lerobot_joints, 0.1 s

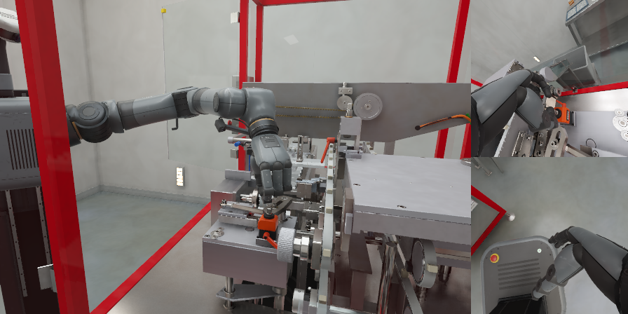R joints -31 6 -14 69 31 -33 25, 129 -178 481, -32 65 -69, 65 -38 -65, 96, tips 17 -13 122, 29 106 124, 6 107 125, -18 107 121. L joints 44 99 -41 92 105 -50 -9, 605 505 1132, 8 2 -100, -96 25 -8, 10, tips 18 -27 106, 25 -63 107, 6 -44 74, -13 -41 66. Torso joints 702. Camera 1084 181 1356, -86 45 -23, 46 89 1
{"right_j1.pos": -30.8, "right_j2.pos": 5.7, "right_j3.pos": -13.5, "right_j4.pos": 69.2, "right_j5.pos": 31.5, "right_j6.pos": -32.7, "right_j7.pos": 25.2, "right_grip.pos": 100, "right_thumb_x.pos": 16.8, "right_thumb_y.pos": -12.7, "right_thumb_z.pos": 121.9, "right_index_x.pos": 29.1, "right_index_y.pos": 105.9, "right_index_z.pos": 123.5, "right_middle_x.pos": 5.6, "right_middle_y.pos": 107.0, "right_middle_z.pos": 124.6, "right_ring_x.pos": -18.0, "right_ring_y.pos": 106.8, "right_ring_z.pos": 121.1, "left_j1.pos": 44.1, "left_j2.pos": 99.1, "left_j3.pos": -40.9, "left_j4.pos": 91.7, "left_j5.pos": 105.1, "left_j6.pos": -50.1, "left_j7.pos": -8.9, "left_grip.pos": 10, "left_thumb_x.pos": 17.7, "left_thumb_y.pos": -26.8, "left_thumb_z.pos": 106.5, "left_index_x.pos": 25.5, "left_index_y.pos": -62.9, "left_index_z.pos": 106.7, "left_middle_x.pos": 5.6, "left_middle_y.pos": -43.9, "left_middle_z.pos": 73.6, "left_ring_x.pos": -13.2, "left_ring_y.pos": -40.6, "left_ring_z.pos": 65.7, "t1.pos": 701.6}

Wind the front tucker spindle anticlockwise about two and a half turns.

{"right_j1.pos": -30.8, "right_j2.pos": 5.7, "right_j3.pos": -13.5, "right_j4.pos": 69.2, "right_j5.pos": 31.5, "right_j6.pos": -32.7, "right_j7.pos": 25.2, "right_grip.pos": 100, "right_thumb_x.pos": 16.8, "right_thumb_y.pos": -12.7, "right_thumb_z.pos": 121.9, "right_index_x.pos": 29.1, "right_index_y.pos": 105.9, "right_index_z.pos": 123.5, "right_middle_x.pos": 5.6, "right_middle_y.pos": 106.9, "right_middle_z.pos": 124.6, "right_ring_x.pos": -18.0, "right_ring_y.pos": 106.8, "right_ring_z.pos": 121.1, "left_j1.pos": 47.2, "left_j2.pos": 94.6, "left_j3.pos": -40.8, "left_j4.pos": 83.5, "left_j5.pos": 109.9, "left_j6.pos": -58.7, "left_j7.pos": -20.9, "left_grip.pos": 16, "left_thumb_x.pos": 17.3, "left_thumb_y.pos": -24.0, "left_thumb_z.pos": 107.9, "left_index_x.pos": 25.8, "left_index_y.pos": -68.6, "left_index_z.pos": 108.8, "left_middle_x.pos": 5.6, "left_middle_y.pos": -44.0, "left_middle_z.pos": 75.4, "left_ring_x.pos": -13.1, "left_ring_y.pos": -40.4, "left_ring_z.pos": 66.7, "t1.pos": 701.5}
